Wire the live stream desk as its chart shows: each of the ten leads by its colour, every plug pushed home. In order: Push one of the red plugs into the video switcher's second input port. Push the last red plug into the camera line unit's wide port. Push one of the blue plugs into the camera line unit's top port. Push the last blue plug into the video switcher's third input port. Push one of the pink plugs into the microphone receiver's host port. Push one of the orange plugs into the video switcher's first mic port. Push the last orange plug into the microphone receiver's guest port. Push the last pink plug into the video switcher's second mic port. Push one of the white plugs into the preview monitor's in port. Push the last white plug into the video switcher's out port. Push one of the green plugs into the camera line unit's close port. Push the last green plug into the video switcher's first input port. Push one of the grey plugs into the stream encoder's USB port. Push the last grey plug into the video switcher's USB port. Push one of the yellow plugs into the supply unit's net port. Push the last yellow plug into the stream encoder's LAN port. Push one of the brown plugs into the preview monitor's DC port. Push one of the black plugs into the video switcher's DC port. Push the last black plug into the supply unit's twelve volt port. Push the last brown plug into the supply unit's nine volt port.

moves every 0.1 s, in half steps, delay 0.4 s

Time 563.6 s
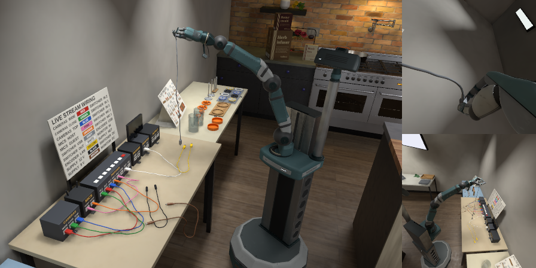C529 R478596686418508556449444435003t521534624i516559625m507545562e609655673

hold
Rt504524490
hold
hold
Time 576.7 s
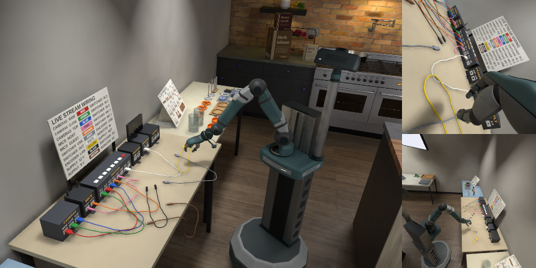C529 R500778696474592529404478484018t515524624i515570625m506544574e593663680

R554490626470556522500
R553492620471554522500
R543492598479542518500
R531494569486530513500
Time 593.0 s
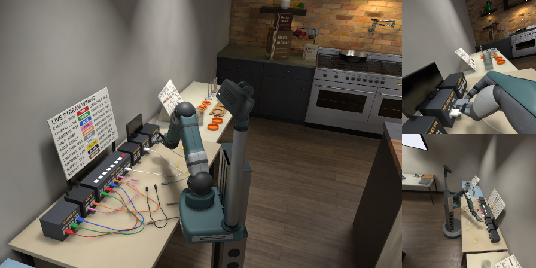C529 R447765700425553539546500589003t516534624i516559626m506544563e494670604

R502498498
hold
hold
hold
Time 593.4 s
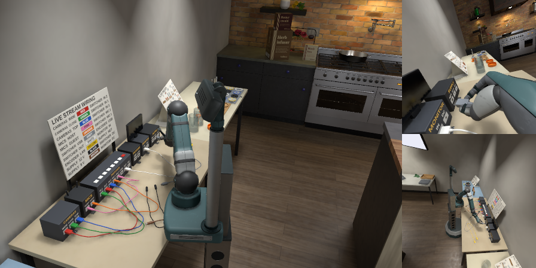C529 R451766708430553548557500582003t516534624i516559626m506544563e486670607

hold
hold
hold
R485512483500496500500
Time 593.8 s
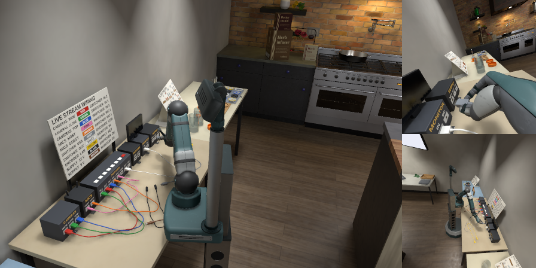C529 R451766708430553548556500583003t516534624i516559626m506544563e486670607

R467526463498492500500
R445544443496488499500
R430556428496484499500
R424562423496482499500
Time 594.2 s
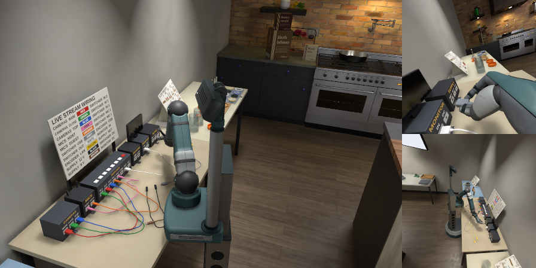C529 R451766708430553548556500583003t516534624i516560626m506544563e486670607

R427564426496482499500
R440566450498486498500
R454564474498490500500
R468552492498494500500
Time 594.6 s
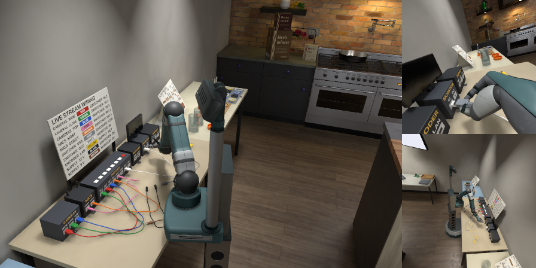C529 R439776694426555539548502588003t516534624i516559626m506544563e481671608

R482536499
R492518501
hold
hold
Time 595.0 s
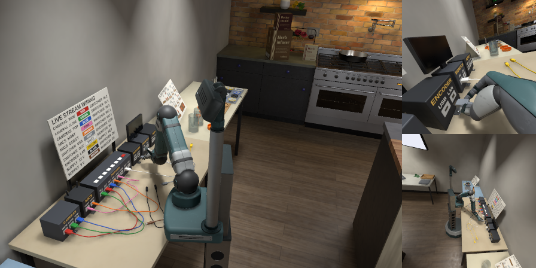C529 R427790685423556531539503592003t516534624i516560626m506544563e472679613

hold
R485498505502498502500
R471498509503496504500
R473500509
R483500507
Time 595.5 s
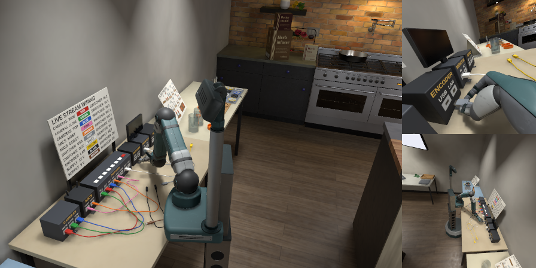C529 R426793685423556530539503592003t516534624i516560626m506544563e470683615

R487498505504498499500
R488498502508496499500
R491502504508496499500
R491502504506498499500
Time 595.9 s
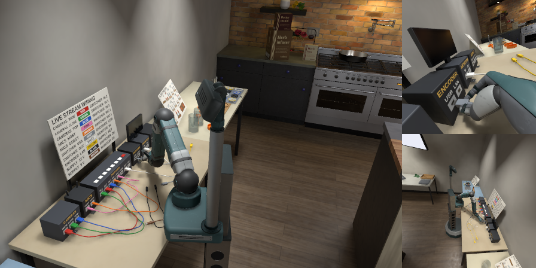C529 R421793687421554530537503593002t516534624i516560626m506544563e468684615

R491502504496500501500
R488500502487504505500
R486500503481506506500
R489500504480506504500
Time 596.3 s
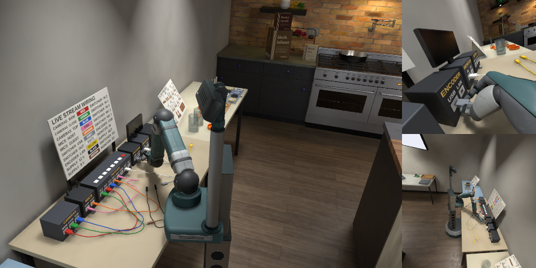C529 R420793687421554530535499594002t514534624i516560626m506544563e467685616

R489500504494502501500
R487502505508496499500
R485504505512494498500
R481502506512494498500
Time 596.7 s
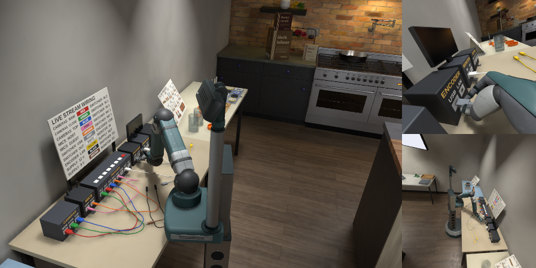C529 R419793687421554528538508592002t514535624i515560626m506544563e467684615

R482500503
R483502505504496499500
R483502505
hold
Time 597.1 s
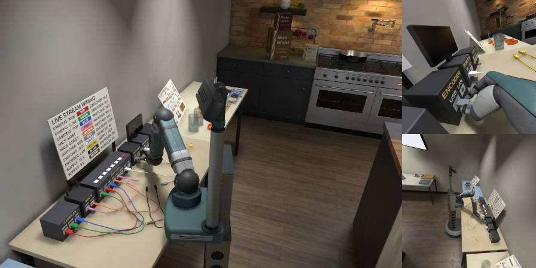C529 R419793687421554528537507593002t514535624i515560626m506544563e467684615

hold
R494502501500500500500t503513496i503484495m500501500
R504502497t501500500i500499500m500501500
R504502497t500498500i500502500m500499500
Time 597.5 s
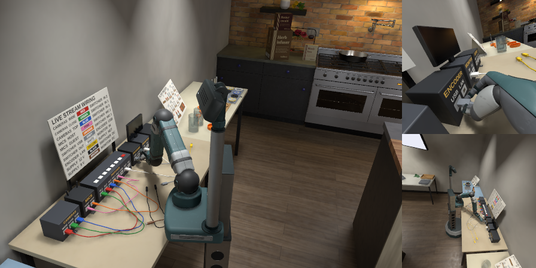C529 R418793688421554528535503593001t513536623i515561626m506544563e466685615

R502502500500500500500t499496500i499503500m500499500
Rt500492500i500506499m500499503
R502498500t501492501i500505499m500500505
R507486497t501495501i500503499m500500504
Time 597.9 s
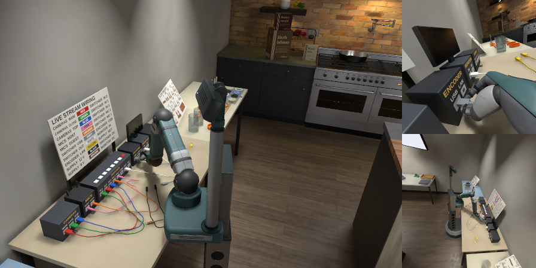C529 R418793687421554528536503593004t514535623i515563627m506545563e467685615

R513470495500502500500t501498501i500500499m500500507
R523450494500504502500t501500500m500500505
R532436498500506502500i500498500m500500505
R554436516502510502500
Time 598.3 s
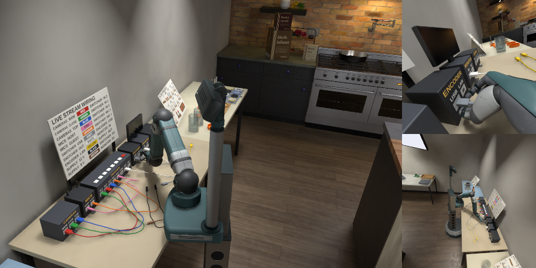C529 R419793687421554529536503593013t514528624i515568626m506543566e467685615

R572444535505516503500m500500502
R569458542505516505500m500500502
R554472537503514504500
R531486523
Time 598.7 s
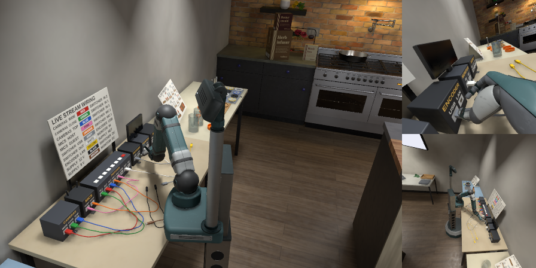C529 R425781687422553532540503592013t515527624i515568625m506543572e471677610

R514496510
hold
hold
hold
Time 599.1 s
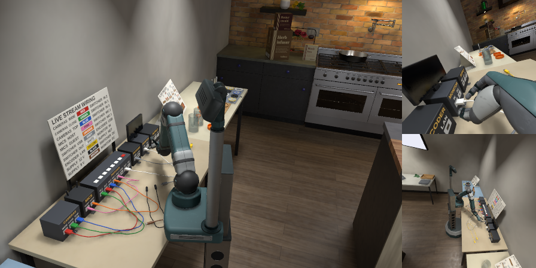C529 R438773695424550542549502587013t515527624i515567626m507543574e479672608

B497500504
B491500511
B483500519
B476499527
R500500498 B470499535
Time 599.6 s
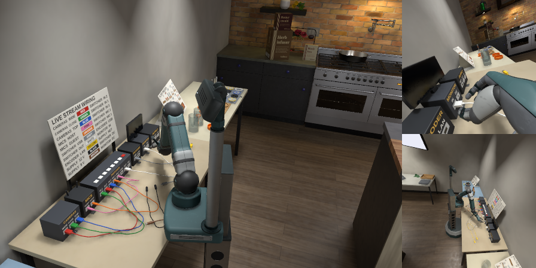C529 R439773696424550542550502587013t515527624i515567626m507543574e480672608

B464499541
B457498548
R502498500 B452497555
B447497559
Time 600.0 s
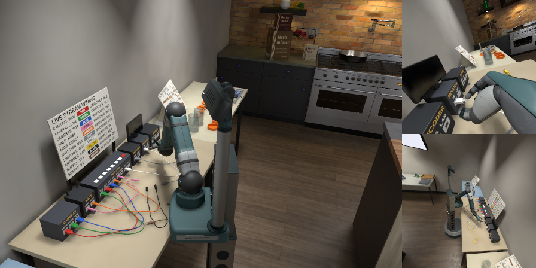C529 R439773692422550538545502589013t515527624i515567626m507543574e484672606

B443497562
B438496567
R500500500 B435496572
B432495574
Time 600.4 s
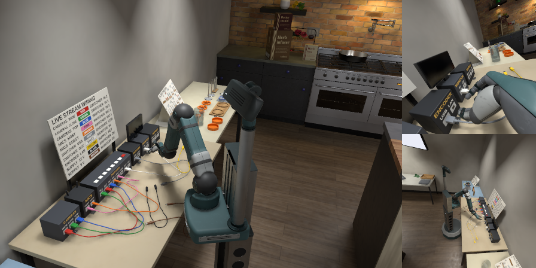C529 R437773680418550527532502595013t515527624i515567626m507543574e495672602

B430495578
B429495578
B428494578
B427494579
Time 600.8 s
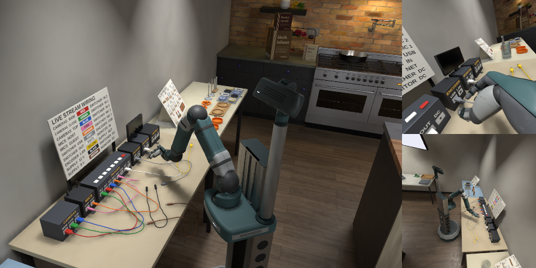C529 R440773664414550510512502599013t515527624i515567626m507543574e511672599

B428494578
R500500500 B429495576
B431495574
B433495573
